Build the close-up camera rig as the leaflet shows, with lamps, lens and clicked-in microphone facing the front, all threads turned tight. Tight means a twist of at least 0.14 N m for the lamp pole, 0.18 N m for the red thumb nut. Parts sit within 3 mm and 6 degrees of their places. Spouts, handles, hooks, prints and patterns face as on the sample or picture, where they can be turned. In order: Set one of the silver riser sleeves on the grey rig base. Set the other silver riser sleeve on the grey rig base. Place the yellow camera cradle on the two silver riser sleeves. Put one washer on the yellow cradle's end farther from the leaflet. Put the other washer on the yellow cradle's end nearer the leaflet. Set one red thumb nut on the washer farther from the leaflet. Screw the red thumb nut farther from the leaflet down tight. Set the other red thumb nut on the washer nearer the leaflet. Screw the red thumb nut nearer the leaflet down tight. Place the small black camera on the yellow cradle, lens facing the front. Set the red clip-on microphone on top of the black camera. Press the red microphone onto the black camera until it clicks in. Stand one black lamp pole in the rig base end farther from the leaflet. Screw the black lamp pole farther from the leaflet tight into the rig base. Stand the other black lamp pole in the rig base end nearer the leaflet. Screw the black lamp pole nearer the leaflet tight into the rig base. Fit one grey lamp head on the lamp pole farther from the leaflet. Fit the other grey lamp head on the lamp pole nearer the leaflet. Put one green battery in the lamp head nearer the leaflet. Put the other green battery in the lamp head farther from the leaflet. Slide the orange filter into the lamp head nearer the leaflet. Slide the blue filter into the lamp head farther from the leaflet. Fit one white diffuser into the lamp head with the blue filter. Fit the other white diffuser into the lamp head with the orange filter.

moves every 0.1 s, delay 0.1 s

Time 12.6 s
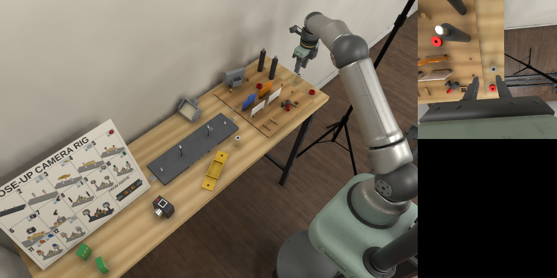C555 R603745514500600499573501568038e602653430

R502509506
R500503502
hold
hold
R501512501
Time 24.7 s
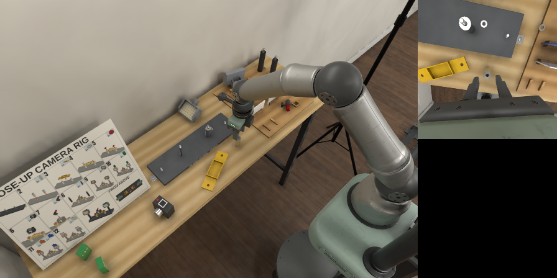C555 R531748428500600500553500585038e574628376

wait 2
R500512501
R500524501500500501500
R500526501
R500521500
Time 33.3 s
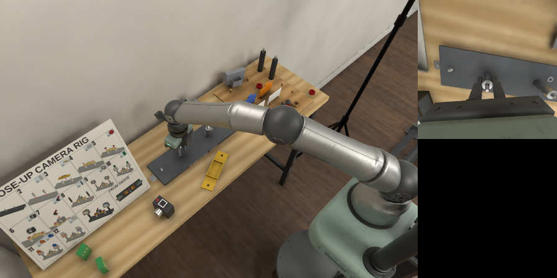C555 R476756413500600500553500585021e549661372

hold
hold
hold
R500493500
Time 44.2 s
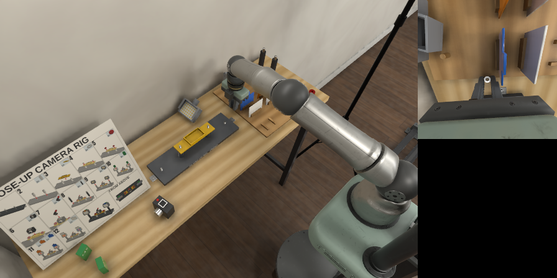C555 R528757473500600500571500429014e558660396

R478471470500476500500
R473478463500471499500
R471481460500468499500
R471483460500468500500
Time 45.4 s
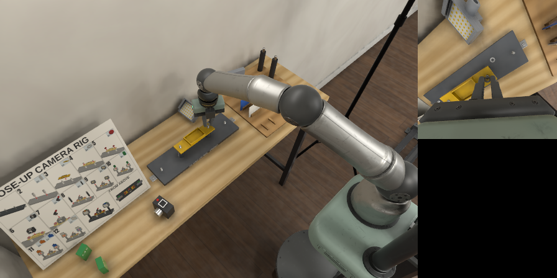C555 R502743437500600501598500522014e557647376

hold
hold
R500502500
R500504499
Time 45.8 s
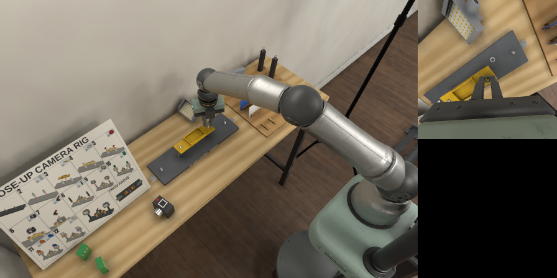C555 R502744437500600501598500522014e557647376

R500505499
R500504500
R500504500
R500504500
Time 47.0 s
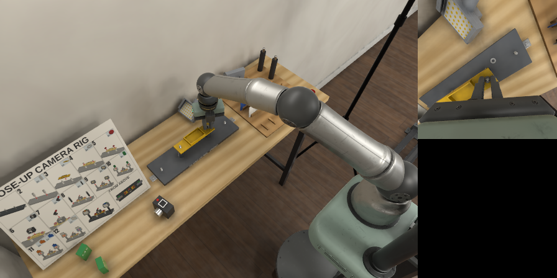C555 R502748436500600500598500522025e556649377

R500501500500500500500
hold
R500498500500499500500
R500488501500494500500
R500477502500488500500
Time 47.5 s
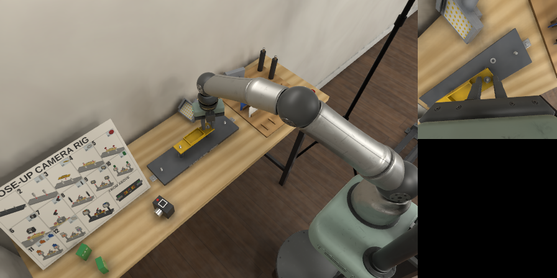C555 R502747436500600500597500524025e557648377

R501477502500479500500
R502483503500472500500
R502488504500470500500
R501491504500469500500
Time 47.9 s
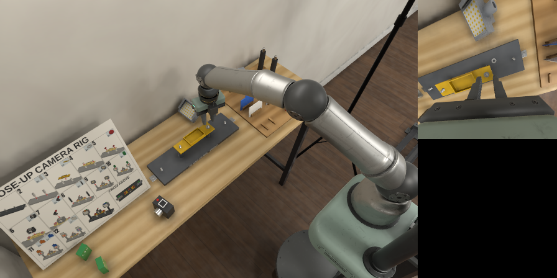C555 R502738438500600500583500556025e561643379

R501493504500469500500e505497506
R501494504500469500503
R501495504500469500500
R502496504500469500500
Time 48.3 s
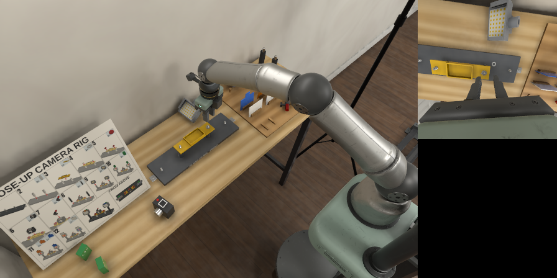C555 R503735439500600500548500588028e564641383

R502497504500469499500
R501497503500469500500
R501498504500469500500
R502498504500469500500
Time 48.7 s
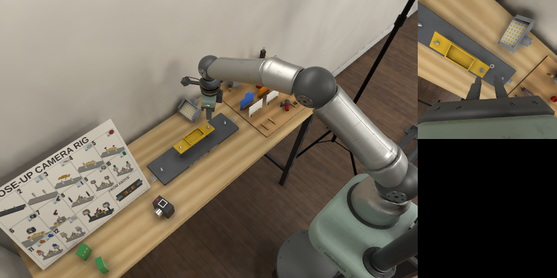C555 R503734441500600500502500600028e567640387

R501500504500469500500
R501501504500469500500
R501504504500469500500
R501507504500469500503e501502507
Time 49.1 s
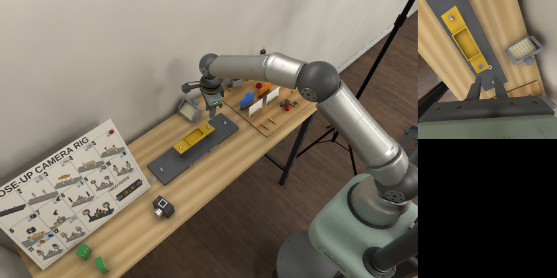C555 R504734443500600500455500589028e569640391

R502514504500469500500
R501521503500470500500
R501533503500478500500
R501542502500487500500
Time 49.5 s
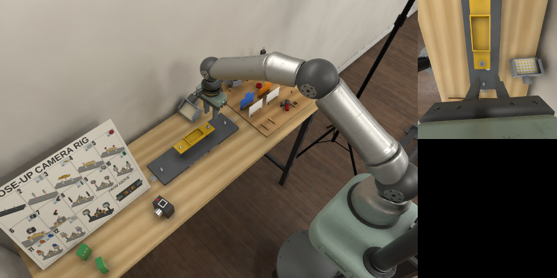C555 R504742445500600500420500560031e568644396

R500538500500494500500
R500526500500498500500
R500512500
R500504500
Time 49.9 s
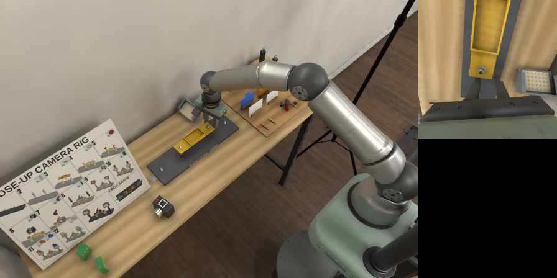C555 R505756445501600500415501553031e566650399

hold
hold
R500506501
R501513501
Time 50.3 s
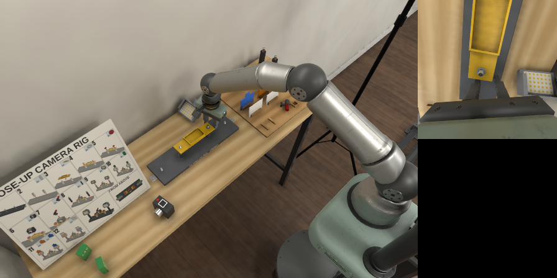C555 R505757445500600500415500553031e565650399

R501514501
R500511500
R500507500
R500503500
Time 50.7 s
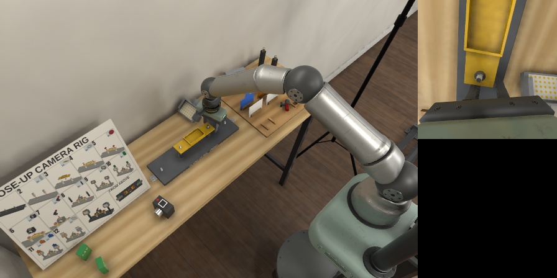C555 R505762445500600500415500553031e565653400

hold
R500502500500500500476
hold
hold
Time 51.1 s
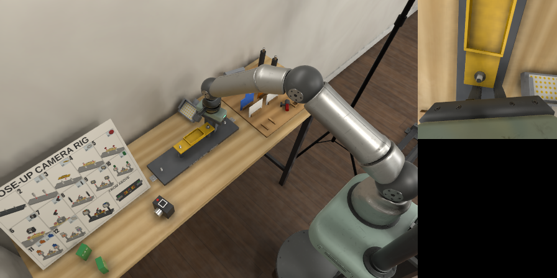C555 R505762445500600500415500553014e565653400

hold
hold
hold
R500486500
R500470500
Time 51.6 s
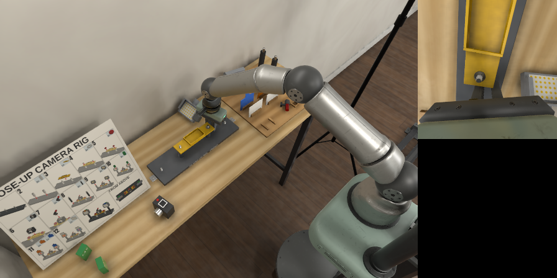C555 R505760445500600500415500553014e565652400

R500457499
R499453499500501500500e510479489
R496452496500503500500e508481487
R492454491500506500500e505484486
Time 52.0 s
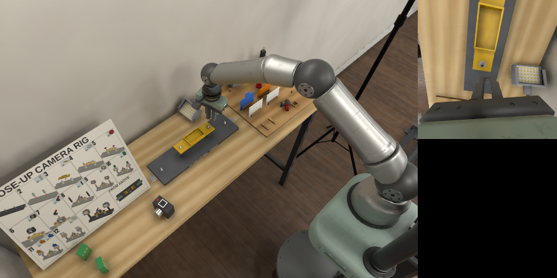C555 R504740444500600500416500555014e570642395

R484462483500511500500
R476473473499516500500
R471487467500521499500
R469501465500524499500
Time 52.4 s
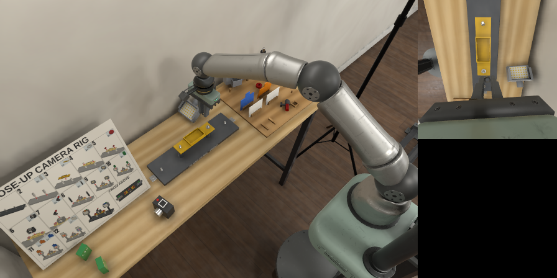C555 R494727434500600500432500573014e567640387

R469513465500524500500
R471520468500524500500
R473525470500523501500
R475527472500521501500
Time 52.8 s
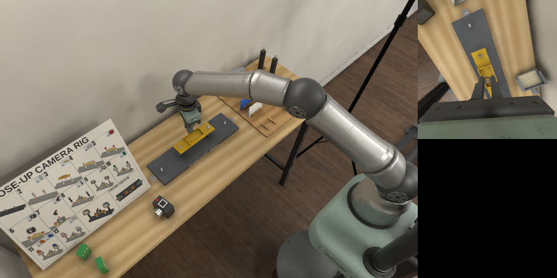C555 R481735419500600500463500593014e558648380

R483523480500515500500
R490518489500509500500
R496510496
hold
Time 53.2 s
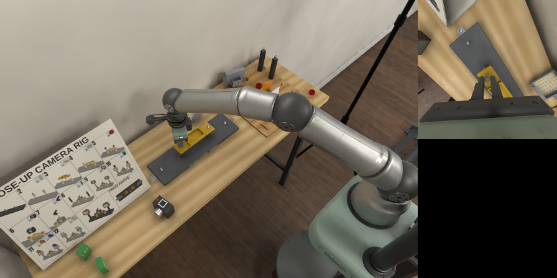C555 R476743413500600500478500598014e553654377

hold
R500500500
hold
R500502500
R500504500
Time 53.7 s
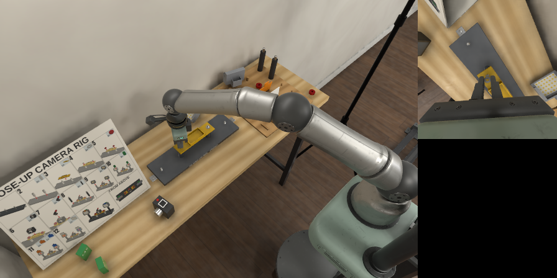C555 R476744413500600500478500597014e553654377

R500505500
R500504500
R500504500
R500504500
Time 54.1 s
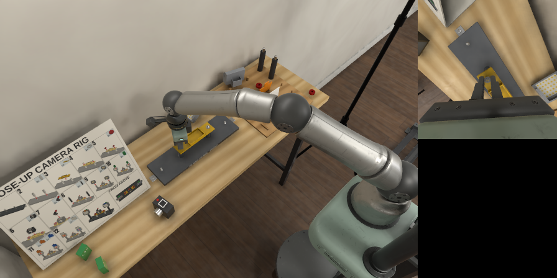C555 R476746413500600500478500597014e553655377

R500505500
R500504500
R500504500
R500504500
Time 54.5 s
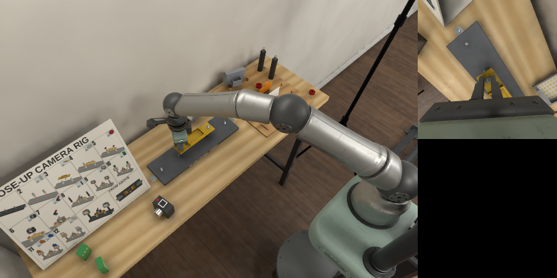C555 R476748413500600500478500597014e552656377

hold
hold
hold
R500500500500500500511
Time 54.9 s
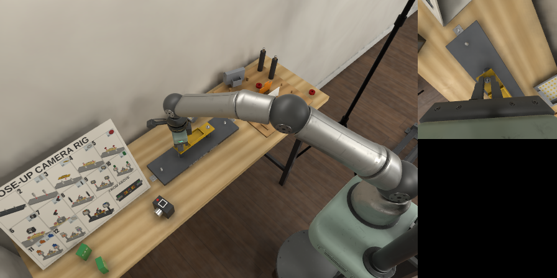C555 R476748413500600500478500597014e552656377

hold
hold
hold
R500498500
